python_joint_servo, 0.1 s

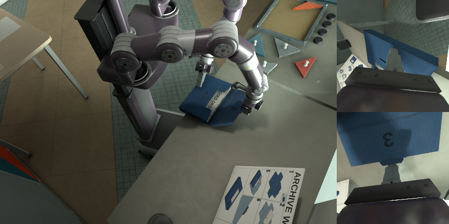R joints -12 78 -7 81 0 28 31, 527 -88 85, 0 0 -100, 33 94 0, 0. L joints -1 74 20 111 -70 -43 39, 266 43 47, -10 -64 -76, 34 69 -63, 0. Torso joints 935. Base. Camera 421 -655 1029, -24 44 -87, 95 30 -11
right.servo_j([-0.211, 1.361, -0.122, 1.412, 0.001, 0.486, 0.544])
right.gripper.move(0.000)
left.servo_j([-0.015, 1.291, 0.350, 1.932, -1.220, -0.754, 0.685])
left.gripper.move(0.000)
torso.move(0.935)
base.move(0.000, 0.000, 0.000)

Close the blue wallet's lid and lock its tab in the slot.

right.servo_j([-0.235, 1.271, -0.092, 1.534, 0.003, 0.429, 0.565])
left.servo_j([-0.043, 1.292, 0.299, 1.935, -1.296, -0.702, 0.850])
